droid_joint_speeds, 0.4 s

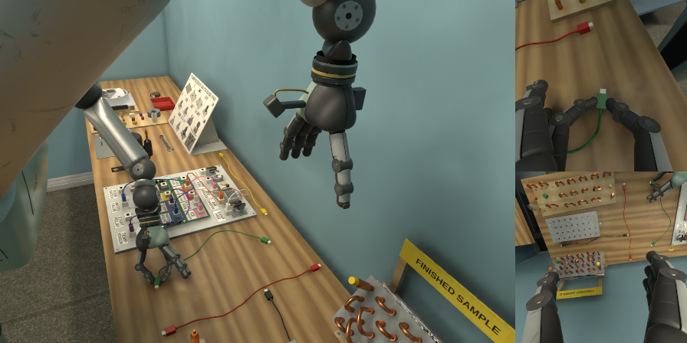R joints 141 20 -127 94 -72 46 65, 540 -147 522, 0 0 -100, 0 100 0, 126, tips 0 -75 145, 23 74 147, 0 74 147, -23 74 147. L joints 36 65 -92 107 -27 3 95, 286 177 19, -4 -63 -78, -95 26 -15, 9, tips 0 15 144, 23 -83 143, 0 -12 146, -23 -83 143. Torso joints 925. Base. Camera 262 -539 807, 34 78 -53, 92 -38 5

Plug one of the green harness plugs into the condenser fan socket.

[0.00, 0.00, 0.00, 0.00, 0.00, 0.00, 0.00, 0.00, 0.000, 0.000, 0.000, 0.000, 0.000, 0.000, 0.000, 0.000, 0.000, 0.000, 0.000, 0.000, 0.02, 0.06, 0.02, 0.08, -0.04, -0.01, 0.03, 1.00, 0.000, 0.001, -0.001, 0.000, 0.015, 0.005, 0.000, -0.002, 0.000, 0.000, 0.015, 0.005, 0.000, 0.000, 0.000, 0.000]
